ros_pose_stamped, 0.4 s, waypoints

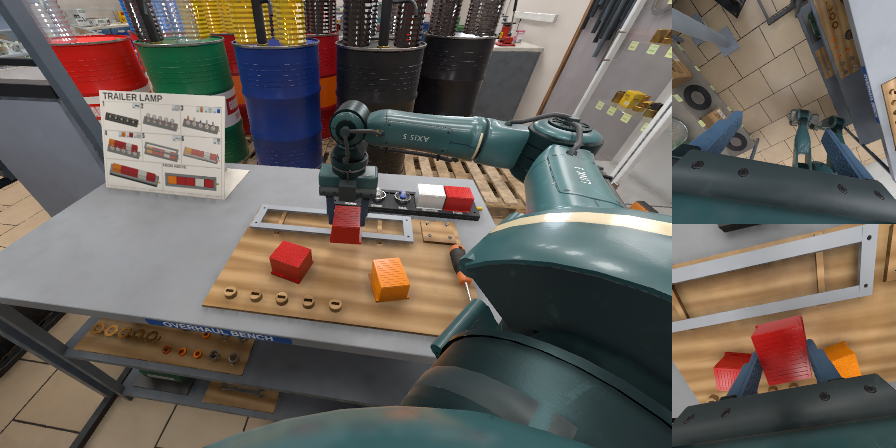R 423 -363 110, 0 0 -100, -71 -70 0, 57. L 401 361 356, 0 -1 -100, 0 -100 1, 110. Base. Head -40 40. Camera 94 -55 476, 58 -49 -65, -64 -77 0
right_pose: {position: {x: 0.4227, y: -0.3626, z: 0.1103}, orientation: {x: -0.922, y: 0.387, z: -0.002, w: 0.000}}
right_gripper: {position: 0.0571}
left_pose: {position: {x: 0.4007, y: 0.3607, z: 0.3562}, orientation: {x: 1.000, y: -0.002, z: 0.000, w: 0.007}}
left_gripper: {position: 0.1100}
base: {forward: 0.0000, left: 0.0000, turn_left: 0.000}
head: {pan: -0.700, tilt: 0.702}

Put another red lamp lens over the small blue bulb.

right_pose: {position: {x: 0.4368, y: -0.4501, z: 0.1197}, orientation: {x: -0.989, y: 0.149, z: 0.003, w: -0.005}}
right_gripper: {position: 0.0472}
left_pose: {position: {x: 0.4004, y: 0.3605, z: 0.3565}, orientation: {x: 1.000, y: -0.002, z: 0.000, w: 0.007}}
head: {pan: -0.699, tilt: 0.702}
